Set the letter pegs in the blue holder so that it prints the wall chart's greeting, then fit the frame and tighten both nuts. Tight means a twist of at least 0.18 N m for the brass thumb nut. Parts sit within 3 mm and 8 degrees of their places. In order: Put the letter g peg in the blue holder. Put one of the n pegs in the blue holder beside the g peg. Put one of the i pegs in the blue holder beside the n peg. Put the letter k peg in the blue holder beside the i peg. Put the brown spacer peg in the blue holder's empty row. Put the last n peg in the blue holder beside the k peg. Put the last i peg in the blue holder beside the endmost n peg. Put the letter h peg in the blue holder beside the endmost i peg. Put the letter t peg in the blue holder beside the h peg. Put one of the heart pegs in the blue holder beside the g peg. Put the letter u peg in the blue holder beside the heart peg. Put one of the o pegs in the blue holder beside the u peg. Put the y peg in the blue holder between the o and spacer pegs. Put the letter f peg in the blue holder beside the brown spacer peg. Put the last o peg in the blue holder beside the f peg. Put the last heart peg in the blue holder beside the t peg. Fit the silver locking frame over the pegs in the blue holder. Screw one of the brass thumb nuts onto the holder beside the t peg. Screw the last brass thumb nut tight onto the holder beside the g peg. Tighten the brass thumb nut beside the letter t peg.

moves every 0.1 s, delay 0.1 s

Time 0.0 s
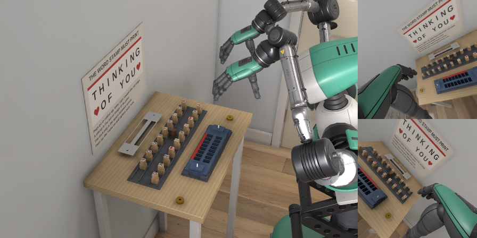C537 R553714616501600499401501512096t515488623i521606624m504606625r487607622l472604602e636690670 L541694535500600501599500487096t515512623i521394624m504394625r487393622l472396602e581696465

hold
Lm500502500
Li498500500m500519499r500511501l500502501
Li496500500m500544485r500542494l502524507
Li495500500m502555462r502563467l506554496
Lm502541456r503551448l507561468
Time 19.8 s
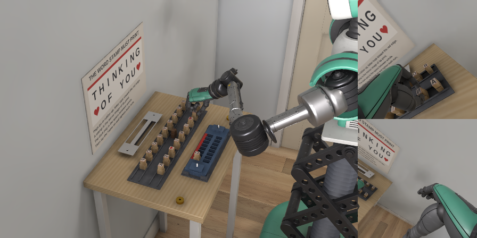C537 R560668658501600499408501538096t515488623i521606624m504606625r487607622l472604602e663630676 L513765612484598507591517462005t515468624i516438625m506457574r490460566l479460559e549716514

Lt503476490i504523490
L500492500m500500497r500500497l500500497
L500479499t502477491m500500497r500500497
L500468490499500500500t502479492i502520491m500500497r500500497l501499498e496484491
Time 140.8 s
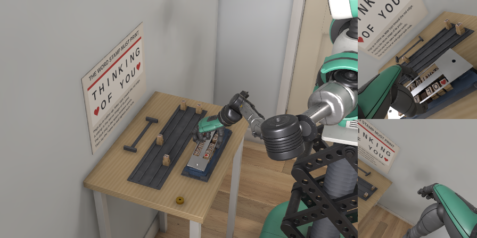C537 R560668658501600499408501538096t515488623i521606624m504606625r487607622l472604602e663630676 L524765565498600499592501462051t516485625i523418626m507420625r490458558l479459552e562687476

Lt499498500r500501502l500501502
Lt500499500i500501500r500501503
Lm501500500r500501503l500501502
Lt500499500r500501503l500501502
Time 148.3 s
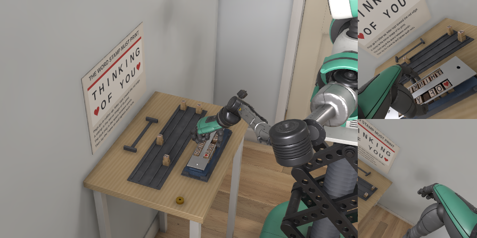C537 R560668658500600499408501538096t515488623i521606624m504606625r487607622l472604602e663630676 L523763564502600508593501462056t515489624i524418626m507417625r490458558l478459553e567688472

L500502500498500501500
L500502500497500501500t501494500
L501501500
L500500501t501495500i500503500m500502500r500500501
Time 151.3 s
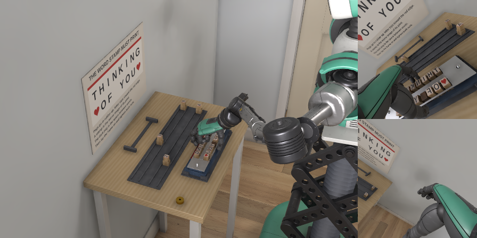C537 R560668658501600499408501538096t515488623i521606624m504606625r487607622l472604602e663630676 L523766564498600502592502462067t515494624i523413626m506412625r490458559l478459554e563688475

Lr500500503l500500503
L500495500
L501490500r500500502
L501486500l501500501
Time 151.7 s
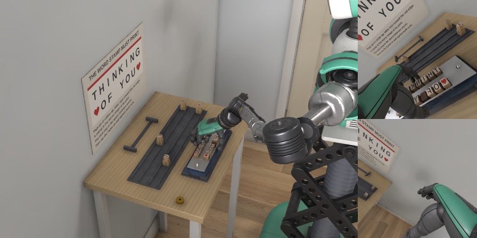C537 R560668658501600499408501538096t515488623i521606624m504606625r487607622l472604602e663630676 L523765564498600502592502462068t515495624i523412626m506412625r490458563l478459557e563688475

L501485500r500500502
L500489500r500501501
Lr500501501l500501501
Lr500501501
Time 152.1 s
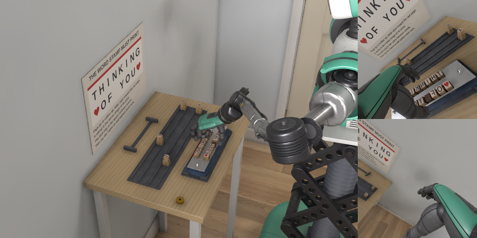C537 R560668658500600499408501538096t515488623i521606624m504606625r487607622l472604602e663630676 L523760564498600502592502462068t515495624i523412626m506412625r490459565l479460558e565687474

hold
Ll501501501
L501495503t500495500i500503500m500504500e497495503
L504483509t500489500i500508500m500510500
L509477520500501500500t500488500i500510500m500512500
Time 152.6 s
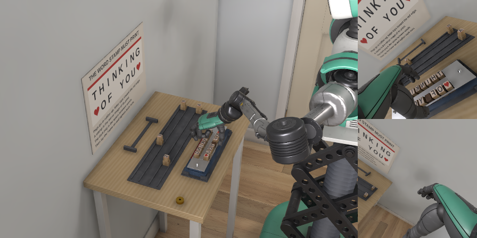C537 R560668658501600499408501538096t515488623i521606624m504606625r487607622l472604602e663630676 L524759565498600502592502462064t515493624i523414626m506414625r490460566l479461559e564686474

L516484534500502500500t500488500i500510500m500512500
L521494544t500499500i500500499m500501500
L524499549500502500500t501490499i500505499m500505499r500500499l500499499e466493546
L524500550500502501500t500499500i500505500m500503500r500500501l500499500e468493552
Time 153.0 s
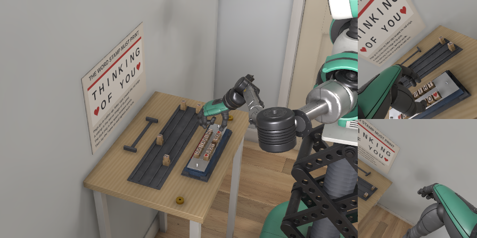C537 R560668657500600499408501538096t515488623i521606624m504606625r487607622l472604602e663630676 L529753576498600502592502460042t515481624i523423626m506425625r490460566l479461560e557684483

L523500549500502501500t500497500i500504500r500500501e472494553
L524500548500502500500t500499500m500501500r500500501l500500501
L523500548500502500500t501486497i500506499m500506498r500500498l500500499
L522505545500502500500t500499500i500501500m500501500r500500499l500501500
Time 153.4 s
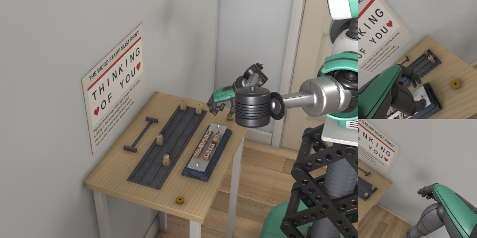C537 R560668658501600499408501538096t515488623i521606624m504606625r487607622l472604602e663631676 L540754599498600501591502458035t515477624i523427625m506428625r490460567l479460560e543682510

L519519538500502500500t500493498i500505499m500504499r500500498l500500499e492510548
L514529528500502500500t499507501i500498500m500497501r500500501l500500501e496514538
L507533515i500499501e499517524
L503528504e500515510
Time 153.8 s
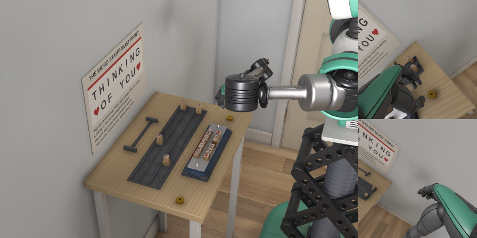C537 R560668658500600499408501538096t515488623i521606624m504606625r487607622l472604602e663630676 L547760612498600501590502456025t515472623i523431624m506431624r490460565l479461559e541686524

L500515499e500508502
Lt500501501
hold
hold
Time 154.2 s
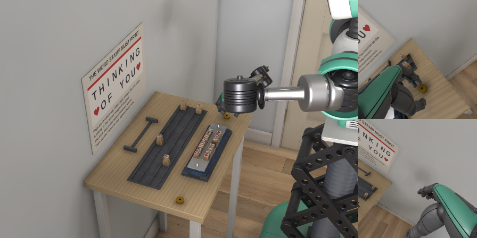C537 R560668658501600499408501538096t515488623i521606624m504606625r487607622l472604602e663630676 L547768613498600501589502455034t515478624i523429626m506428625r490460566l478461560e541690527

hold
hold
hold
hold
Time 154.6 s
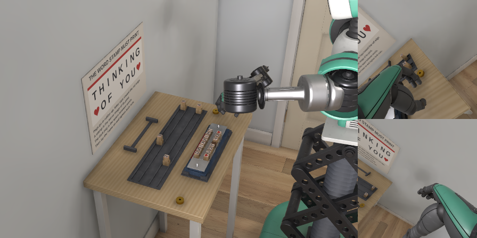C537 R560668658500600499408501538096t515488623i521606624m504606625r487607622l472604602e663630676 L547767613498600501589502455034t515478625i523429626m506428625r490460566l478461560e541690527

L500482500500492500500
L498466502500482500500
L487463512500472501500e501489527
L474475521499465501500e503496541
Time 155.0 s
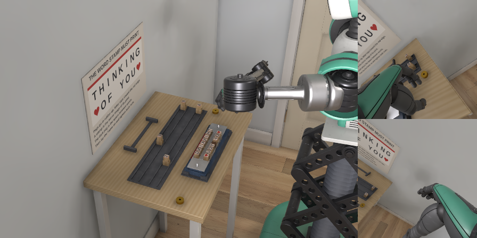C537 R560668658501600499408501538096t515488623i521606624m504606625r487607622l472604602e663630676 L547761613498600501594502465034t515478625i523429626m506428625r490460566l478461560e541688528

L469497526499461500500e507509551
L472520524500462500500e510522550
L482532515500470500500e511525539
L492532506500479501500
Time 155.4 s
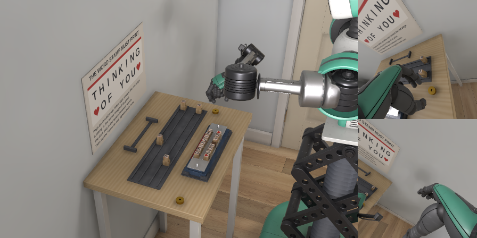C537 R560668658501600499408501538096t515488623i521606624m504606625r487607622l472604602e663630676 L535760623498600499598502521034t515478625i523429626m506428625r490460566l478461560e545693549

L499520500
L501508499500496501500
hold
hold
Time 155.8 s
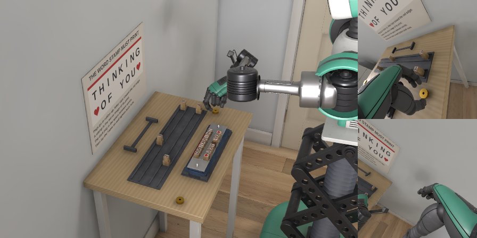C537 R560668658500600499408501538096t515488623i521606624m504606625r487607622l472604602e663630676 L534767624498600499594503534034t515478625i523429626m506428625r490460566l478461560e546697552

hold
L500504501500507500500
L500508501500513500500
L500510500500511500500
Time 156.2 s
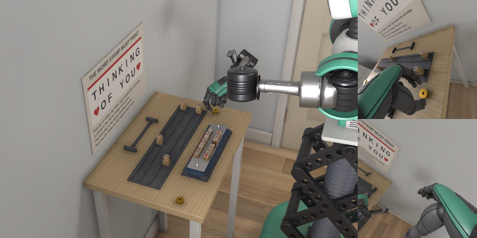C537 R560668658501600499408501538096t515488623i521606624m504606625r487607622l472604602e663630676 L534768624498600499596503529034t515478625i523429626m506428625r490460566l478461560e546697551

L500509500
L500507500
L500505500501500500500
hold
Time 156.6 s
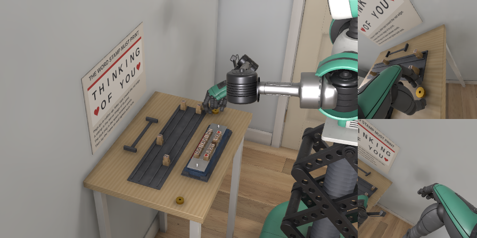C537 R560668658501600499408501538096t515488623i521606624m504606625r487607622l472604602e663630676 L534772624497600499597503522034t515478625i523429626m506428625r490460566l478461560e546698550

L500501500
hold
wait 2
Lt500494500i500506500m500504501
hold
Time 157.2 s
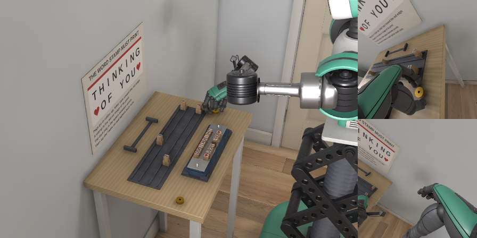C537 R560668658500600499408501538096t515488623i521606624m504606625r487607622l472604602e663630676 L534772624498600500598502522034t514478625i523429626m506428625r490460566l478461560e546698550

Lt501494500i500507500m500505500
Lt501498499i500502499m500501499
Lt501491498i500505499m500505499r500500499l500500499
Lt502483495i499508497m500508497r500500497l501500497
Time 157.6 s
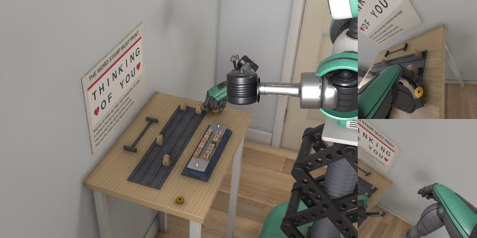C537 R560668658500600499408501538096t515488623i521606624m504606625r487607622l472604602e663630676 L534772624498600500598502522024t515473625i523436626m506433625r490460566l478461560e546698550

Lt502476492i499512496m500511496
Lt502477492m500510496r500500497
L500492500500499500500t502480493r500500497l501500498
L500479500500496500500t501482494i498509497m500509496r500500497l500500498e499489501
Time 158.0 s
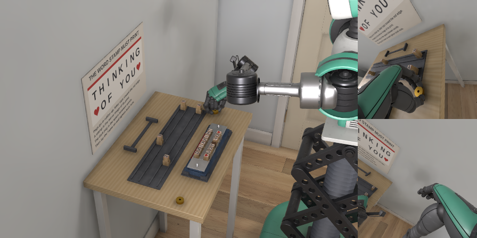C537 R560668658501600499408501538096t515488623i521606624m504606625r487607622l472604602e663630676 L534772624498600500597502522016t515468623i524439625m506436625r490460563l479461557e546698550

L500464496500489500500t501485495i498508498m500508497r500500497l500500498e498484502
L500455489500478500500t501487496i498507498m500507497r500500497l500500498e499484503
L500460476500470500500t501488497i499506499m499506498l500499498e498483498
L500476459499466500500t501490497i499505498m499505498r500499497l500499498e495478487
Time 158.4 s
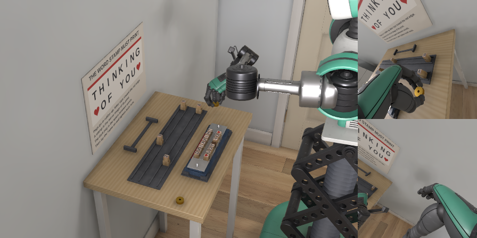C537 R560668658501600499408501538096t515488623i521606624m504606625r487607622l472604602e663630676 L534758621498600500591502542017t515469624i524438625m506436625r490460559l479460554e545692550

L500492446499466500500t501491498m500504499l500499498e494476480
L499498441499466500500t500492498i499504499l500499498e494474474
L499499446499469500500m500503499r499499499e496473475
L500503455499473499500l500499499e498478481
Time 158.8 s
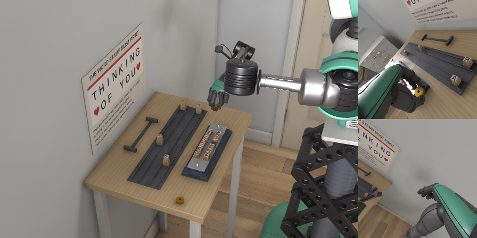C537 R560668658500600499408501538096t515488623i521606624m504606625r487607622l472604602e663630676 L534754601498600499562502578018t515469624i524438625m506435625r490459557l478459552e543681540

L501503470499481499500t500493498i499504499r499499499e500483489
L500501486t501494498i500503499r500498499
Lm500503499
L500500500r500499500
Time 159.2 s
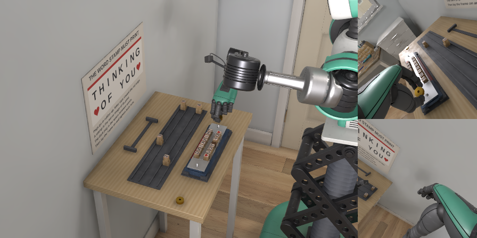C537 R560668658500600499408501538096t515488623i521606624m504606625r487607622l472604602e663630676 L534755590499600498544502590018t515470624i524438625m506435625r490457556l478458551e543677537

Lt500493498
Lt500491498i499505499m500504499
Lt500490497i499505498m500505498
L500504500t501489497i499506498m500506498
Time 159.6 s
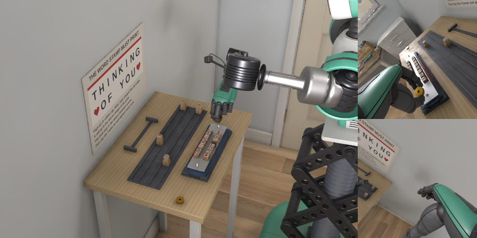C537 R560668658501600499408501538096t515488623i521606624m504606625r487607622l472604602e663630676 L534755590499600497544503590018t515470624i524438625m506435625r490457556l478458551e543677537

L501512501
L501515501
L500512501
L499507500
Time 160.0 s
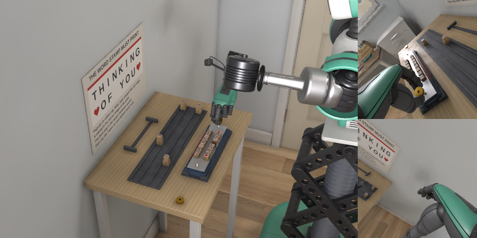C537 R560668658501600499408501538096t515488623i521606624m504606625r487607622l472604602e663630676 L534760591499600497544503590017t515469624i524438625m506436625r490457556l478458551e543680539

L500503500
hold
Lt501490498i499505499m500505498
hold
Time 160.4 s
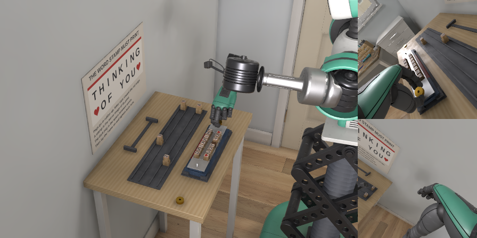C537 R560668658500600499408501538096t515488623i521606624m504606625r487607622l472604602e663630676 L534761591499600497544503590017t515469624i524438625m506436625r490457556l478458551e543680539

hold
L500501500t500491498i499504499m500504499
L500503500t500493498i499503499m500503499
L500504500t500495499m500502499l500500501
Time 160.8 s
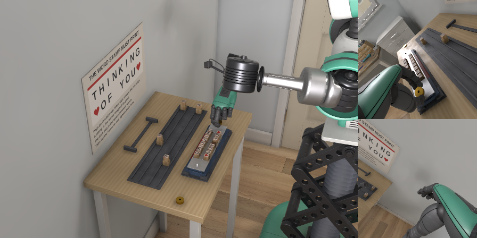C537 R560668658501600499408501538096t515488623i521606624m504606625r487607622l472604602e663630676 L534761591499600497544503590017t515470624i524438625m506436625r490457556l478458551e542680539

L500503500t500497499i500502499m500502499r500501502l501501502
Lr500501503
Lr500501503l501501503
Lt501494499
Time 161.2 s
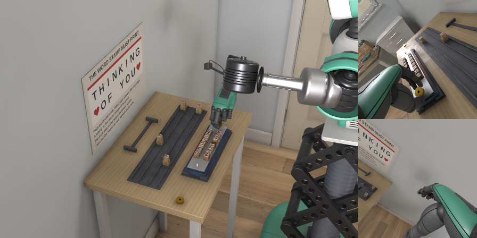C537 R560668658501600499408501538096t515488623i521606624m504606625r487607622l472604602e663630676 L534762591499600497544503590019t515471624i524438625m506435625r490458558l479459553e542681539

Lt501491498i499504499m500504499r500500499l501500500
Ll500499498
L500500500t501485496i498507498m500507498
L501502499t502480493i498510497m499510496r500499498
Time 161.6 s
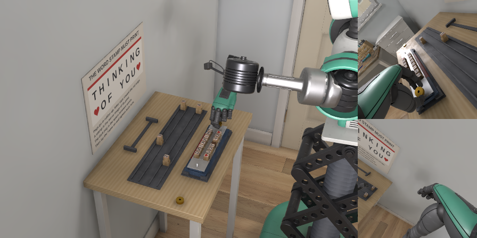C537 R560668658501600499408501538096t515488623i521606624m504606625r487607622l472604602e663630676 L534762591499600497544503590018t515470624i524438625m506435625r490458559l479459553e542681539

L501503498l500500499
Lt502482494
L501501499500506500500t501483494
L501501499500517500500i499509497m500508497r500500499
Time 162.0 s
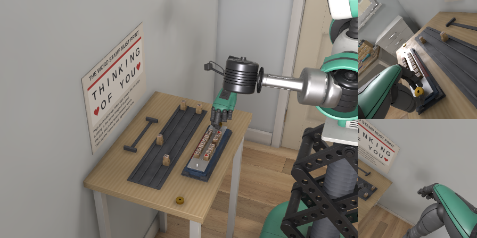C537 R560668658501600499408501538096t515488623i521606624m504606625r487607622l472604602e663630676 L534763591499600497544503590016t516469624i523439625m505436625r490457557l478459552e542682539

L500501499500532500500e500486489
L500501499500547500500t500483495
L500501499500557500500
L500501499500561499500e502482459
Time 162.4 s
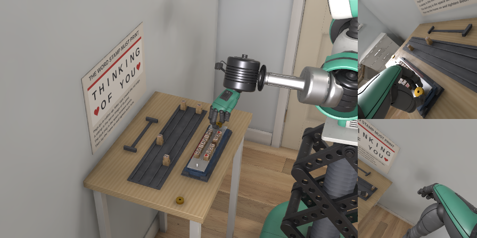C537 R560668658500600499408501538096t515488623i521606624m504606625r487607622l472604602e663630676 L534763591498600498582503557016t516469624i524439625m505437625r490457556l478459551e542675531

L500501499500562499500e504495446
L500502499500562499500e507514428
L500502499501561499500t500483495i499507498m500506498e514527423
L499502498501561500500t499484495
